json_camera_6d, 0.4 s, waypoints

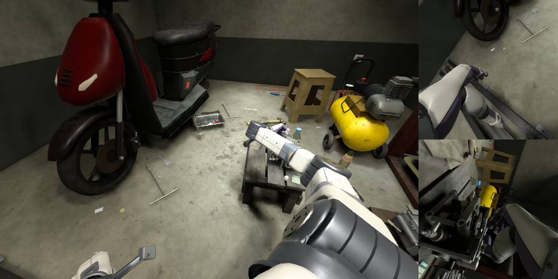R 382 13 864, 83 55 13, 29 -61 74, 6, tips 17 32 107, 18 62 108, 7 43 74, -10 40 66, -21 39 59. L -238 351 435, 0 81 59, 69 43 -58, 96, tips 15 12 123, 21 -106 124, 4 -106 125, -13 -107 122, -28 -104 102. Base. Camera 887, 0 -81 -59
{"right": {"position": [0.382, 0.013, 0.864], "rotation": [-0.484, 0.577, 0.658, 0.285, -0.607, 0.742], "gripper": 0.006, "thumb": [0.017, 0.032, 0.107], "index": [0.018, 0.062, 0.108], "middle": [0.007, 0.043, 0.074], "ring": [-0.010, 0.040, 0.066], "little": [-0.021, 0.039, 0.059]}, "left": {"position": [-0.238, 0.351, 0.435], "rotation": [0.720, -0.411, 0.560, 0.694, 0.425, -0.581], "gripper": 0.096, "thumb": [0.015, 0.012, 0.123], "index": [0.021, -0.106, 0.124], "middle": [0.004, -0.106, 0.125], "ring": [-0.013, -0.107, 0.122], "little": [-0.028, -0.104, 0.102]}, "base": [0.000, 0.000, 0.000]}

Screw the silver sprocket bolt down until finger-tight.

{"right": {"position": [0.383, 0.015, 0.864], "rotation": [-0.752, 0.200, 0.628, 0.413, -0.600, 0.685], "gripper": 0.006, "thumb": [0.017, 0.032, 0.107], "index": [0.017, 0.062, 0.108], "middle": [0.007, 0.043, 0.074], "ring": [-0.010, 0.040, 0.065], "little": [-0.021, 0.039, 0.059]}, "left": {"position": [-0.238, 0.350, 0.435], "rotation": [0.720, -0.410, 0.560, 0.694, 0.425, -0.580], "gripper": 0.096, "thumb": [0.015, 0.012, 0.123], "index": [0.021, -0.106, 0.124], "middle": [0.004, -0.106, 0.125], "ring": [-0.013, -0.107, 0.122], "little": [-0.028, -0.104, 0.102]}, "base": [0.000, 0.000, 0.000]}
